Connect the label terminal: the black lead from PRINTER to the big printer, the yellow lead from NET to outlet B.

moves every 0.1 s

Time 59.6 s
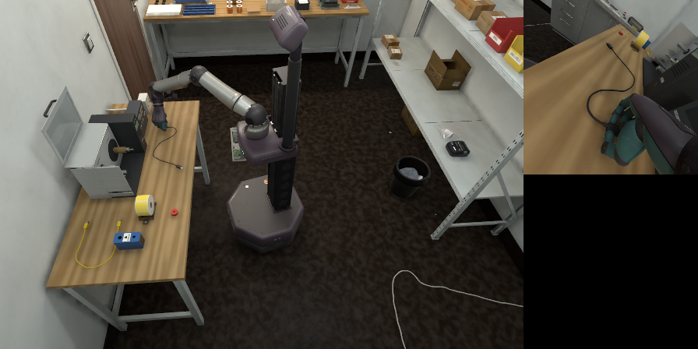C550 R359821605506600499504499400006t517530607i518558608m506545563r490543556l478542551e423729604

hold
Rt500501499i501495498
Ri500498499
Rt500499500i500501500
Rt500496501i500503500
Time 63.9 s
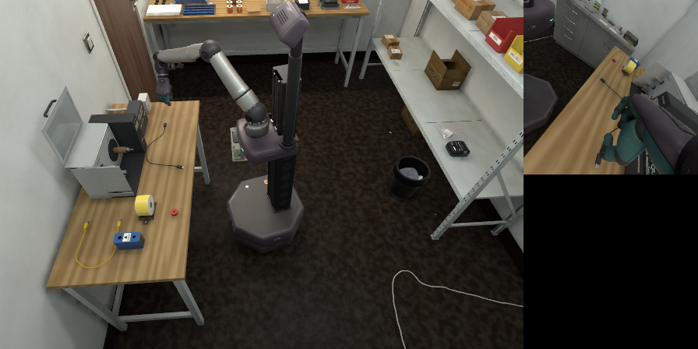C550 R377772606506600499504499400016t517525606i517569608m506544574r490540566l479539560e443692598

R501467499e501471500
R501471499e500472500
R501473499e499473500
R502479500e498475501
hold
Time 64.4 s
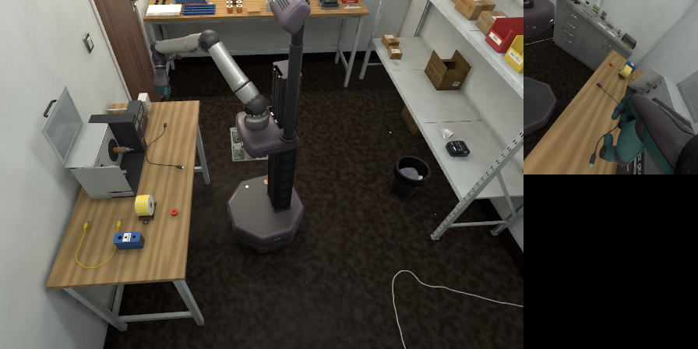C550 R376760606506600499504499400016t517525606i517569608m506544574r490540566l479539560e443680598

hold
R501498499
R501498499
hold
hold
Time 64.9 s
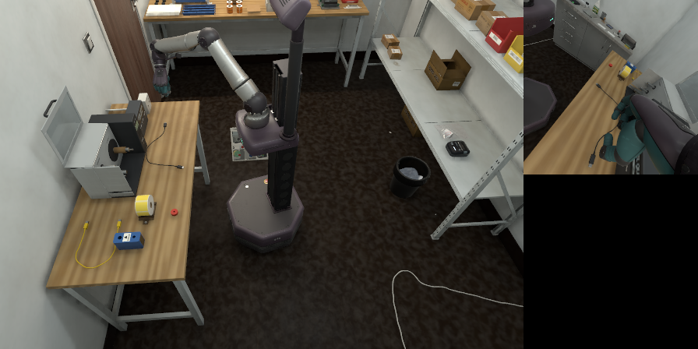C550 R377759606506600499504499400016t517525606i517569608m506544574r490540566l479539560e443678598

hold
B501503504
B503510516
B506520533
B509531549
B512539561
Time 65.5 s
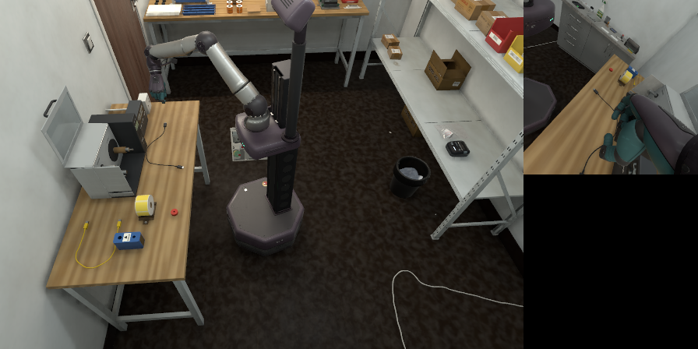C550 R374759588506600499513498401016t517525606i517569608m506544574r490540566l479539560e441678585

B513543568
B512544570
B511541566
B510535557
B508527544
